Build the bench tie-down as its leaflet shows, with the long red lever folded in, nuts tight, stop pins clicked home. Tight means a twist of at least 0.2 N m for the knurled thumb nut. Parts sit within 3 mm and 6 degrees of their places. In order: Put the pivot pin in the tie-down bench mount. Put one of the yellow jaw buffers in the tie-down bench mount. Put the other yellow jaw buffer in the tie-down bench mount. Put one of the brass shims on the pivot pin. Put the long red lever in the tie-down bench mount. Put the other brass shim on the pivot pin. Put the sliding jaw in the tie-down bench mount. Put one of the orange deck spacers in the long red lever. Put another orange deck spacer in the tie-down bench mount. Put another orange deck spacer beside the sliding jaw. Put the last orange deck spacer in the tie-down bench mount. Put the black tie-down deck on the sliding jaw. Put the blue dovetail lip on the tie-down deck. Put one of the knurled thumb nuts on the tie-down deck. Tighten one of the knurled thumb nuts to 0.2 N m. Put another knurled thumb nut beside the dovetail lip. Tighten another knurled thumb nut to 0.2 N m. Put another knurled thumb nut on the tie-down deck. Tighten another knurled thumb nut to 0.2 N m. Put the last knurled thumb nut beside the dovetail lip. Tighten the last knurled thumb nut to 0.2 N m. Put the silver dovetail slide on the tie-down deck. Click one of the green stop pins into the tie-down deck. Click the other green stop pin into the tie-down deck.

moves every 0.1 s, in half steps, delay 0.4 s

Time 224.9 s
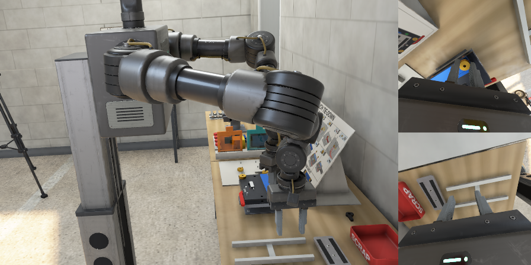C519 R550640450501600500400501497047e534541399 L553641512500600500421500439022e549535561

L500500500500614500500e500502500
L500500500500614500500e499500502
L500500500500614500500e500498498
L500500500500614500500
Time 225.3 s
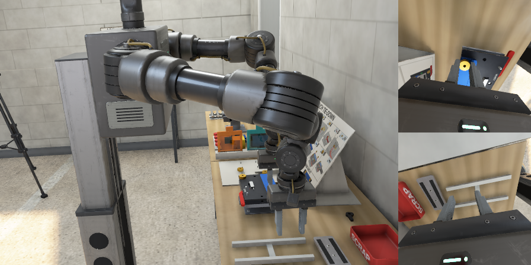C519 R549640450501600500400501497047e534541399 L553641512500600500401500514022e549535561

L500500500500606500500
L500500500500570500500
L500500500500530500500
hold
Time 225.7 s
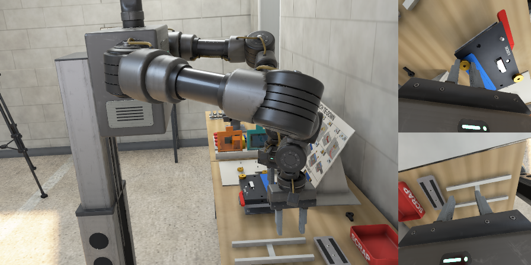C519 R549639450501600500400501497047e534541399 L553641512500600500440500580022e549535561

hold
hold
hold
hold
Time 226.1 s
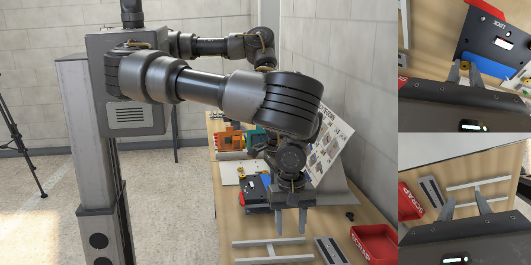C519 R549639450501600500400501497047e534541399 L553641512500600500486500599022e548531559

L500502500
hold
hold
L500502500500500500510
L500502500500500500509
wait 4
L498498500500476500500
